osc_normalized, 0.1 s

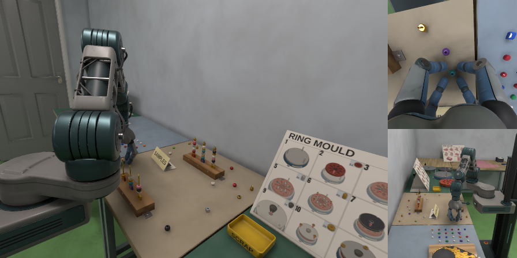R 360 220 21, 0 0 -100, 82 57 0, 36, tips 0 -28 157, 28 0 158, 0 28 158, -28 0 158. Base. Camera 79 -560 442, 64 71 -31, 76 -65 7

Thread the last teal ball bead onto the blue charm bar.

[0.001, 0.000, -0.003, 0.000, 0.000, 0.000, 0.55, 0.000, 0.000, 0.000, 0.000, 0.000, 0.000, 0.000, 0.000, 0.000, 0.000, 0.000, 0.000, 0.000, 0.000, 0.000]
